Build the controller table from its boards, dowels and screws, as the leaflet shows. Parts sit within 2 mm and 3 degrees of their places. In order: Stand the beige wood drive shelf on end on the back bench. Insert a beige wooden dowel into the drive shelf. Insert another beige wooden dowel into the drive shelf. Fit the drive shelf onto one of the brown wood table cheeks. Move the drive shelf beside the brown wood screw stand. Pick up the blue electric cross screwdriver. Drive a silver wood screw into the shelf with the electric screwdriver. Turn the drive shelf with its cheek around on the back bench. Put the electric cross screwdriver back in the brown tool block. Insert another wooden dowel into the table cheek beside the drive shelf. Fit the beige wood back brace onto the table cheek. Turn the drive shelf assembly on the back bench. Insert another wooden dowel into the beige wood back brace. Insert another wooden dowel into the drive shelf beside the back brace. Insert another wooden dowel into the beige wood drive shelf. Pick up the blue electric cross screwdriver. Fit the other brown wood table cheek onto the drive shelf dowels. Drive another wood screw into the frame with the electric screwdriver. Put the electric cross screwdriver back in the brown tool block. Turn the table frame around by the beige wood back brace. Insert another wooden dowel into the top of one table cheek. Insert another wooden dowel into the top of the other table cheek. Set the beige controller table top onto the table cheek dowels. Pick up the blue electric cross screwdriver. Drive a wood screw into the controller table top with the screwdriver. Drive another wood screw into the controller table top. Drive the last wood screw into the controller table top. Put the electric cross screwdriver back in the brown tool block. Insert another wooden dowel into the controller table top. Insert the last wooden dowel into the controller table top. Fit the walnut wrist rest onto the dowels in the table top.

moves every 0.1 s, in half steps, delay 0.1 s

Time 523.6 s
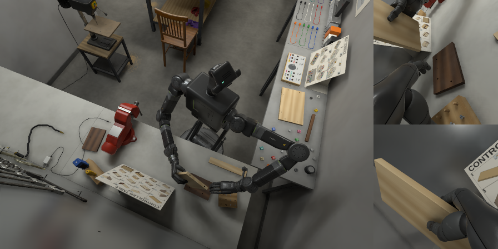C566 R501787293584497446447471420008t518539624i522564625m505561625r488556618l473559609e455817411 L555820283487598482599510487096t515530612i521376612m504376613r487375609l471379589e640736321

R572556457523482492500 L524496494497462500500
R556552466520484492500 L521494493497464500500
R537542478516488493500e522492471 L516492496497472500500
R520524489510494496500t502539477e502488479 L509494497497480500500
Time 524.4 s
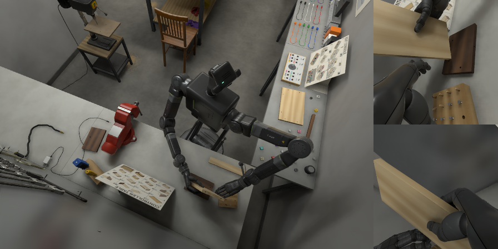C566 R520802283592500461461491409008t518539624i522564625m505561625r488556618l473559609e463814398 L562819280495597475597511523096t515530612i521376612m504376613r487375609l471379589e633716321

hold
hold
hold
hold
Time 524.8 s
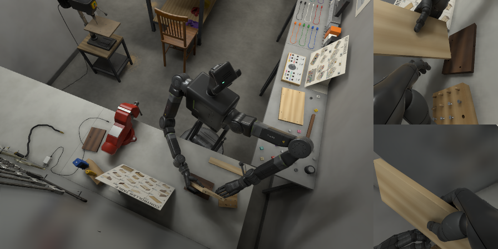C566 R520802283592500461461491408008t518539624i522564625m505561625r488556618l473559609e462813398 L562819280495597475597511523096t515530612i521376612m504376613r487375609l471379589e633717321

Rt501539477 L497498503
L494498503
hold
hold
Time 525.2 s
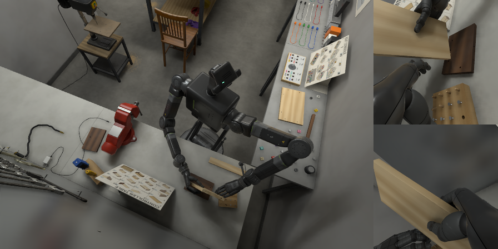C566 R520802283592500461461491408008t517539624i522564625m505561625r488557618l473559609e462813398 L562819280495597475597511523096t515530612i521376612m504376613r487375609l471379589e633716321

hold
R506506497493500504500
R511514495484502509500e565526502
R513518496481502509500e568524502 L497500503
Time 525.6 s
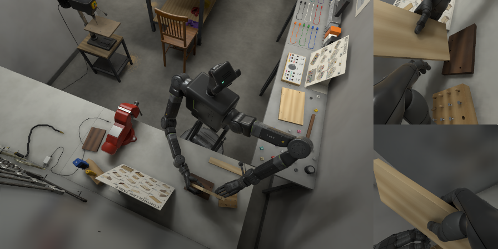C566 R520803282592501461461487409008t517539624i522564625m505561625r488557618l473559609e465815398 L562819280495597475597511523096t515530612i521376612m504376613r487375609l471379589e632716320

R509516497486502508500
R503516500493502504500
R499516501497502500500e521504502
R491510505e501500501
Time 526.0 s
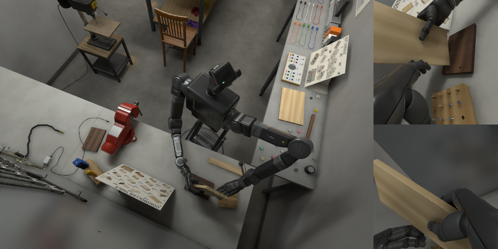C566 R522807282591502459461477411008t517539624i522564625m505561625r488557618l473559609e476818399 L562819280495597475597511523096t515530612i521376612m504376613r487375609l471379589e632716320

R486504508e487500504
R481506509e483500505
R481506509e483500505
R479506509e481498507
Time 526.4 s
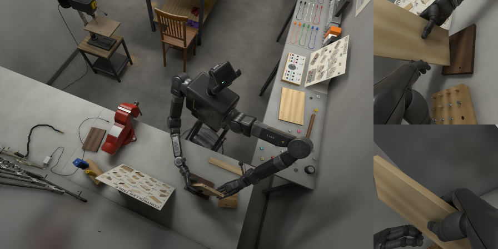C566 R520808283591501459460477411008t517539624i522564625m505562625r488558619l473559609e474819400 L562819281495597475597511523096t515530612i521376612m504376613r487375609l471379589e632716320

R479508509e481500507
R479508509e481500507
R481508509e483498505
R481508509e483498505
